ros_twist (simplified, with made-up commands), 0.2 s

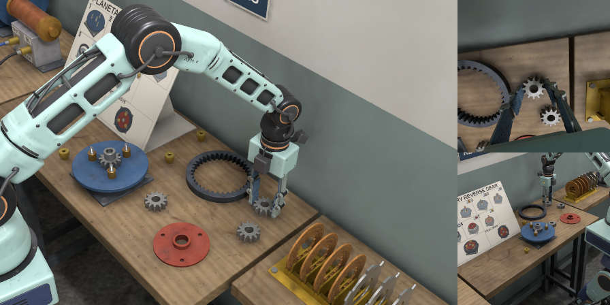R 619 -46 27, 0 0 -100, 29 -96 0, 53. Base. Camera -28 -714 934, 48 61 -64, 82 -57 7

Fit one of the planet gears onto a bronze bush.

twist: {linear: {x: 0.000, y: 0.001, z: 0.045}, angular: {x: 0.00, y: 0.00, z: 0.00}}
gripper: {position: 0.042}
cmd_vel: {linear: {x: 0.000, y: 0.000}, angular: {z: 0.00}}
